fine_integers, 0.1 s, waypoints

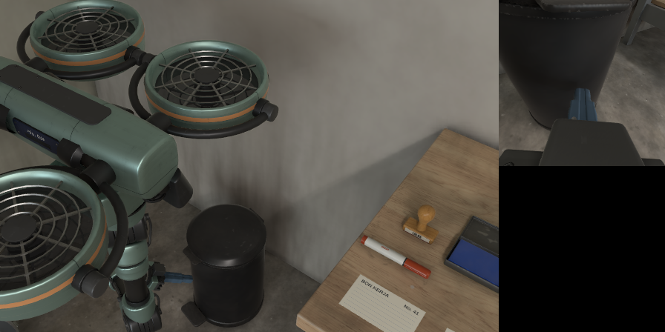R 0 241 247, 56 66 -50, 77 -64 1, 0. Camera 696 -488 1720, -39 60 -70, 84 55 1
21,24124,24715,-21862,-10257,-12599,0

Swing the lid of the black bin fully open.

19,24125,31715,-21096,-9545,-13648,0
